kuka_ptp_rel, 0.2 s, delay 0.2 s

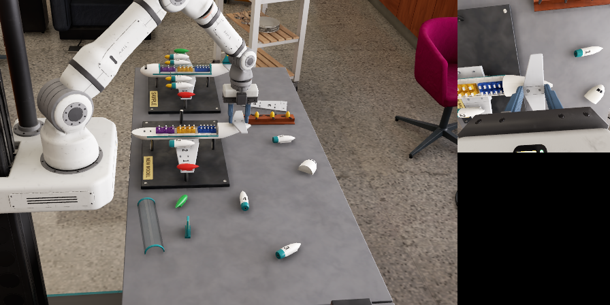R joints -31 46 93 0 41 122, 564 302 133, 0 0 -100, 100 -1 0, 43. Torso joints 592. Base. Camera 288 -1293 1073, 13 82 -55, 99 -12 5

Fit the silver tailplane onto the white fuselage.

PTP_REL {A1 0.00, A2 0.35, A3 -0.09, A4 0.00, A5 -0.24, A6 0.00}
GRIP(32.8)
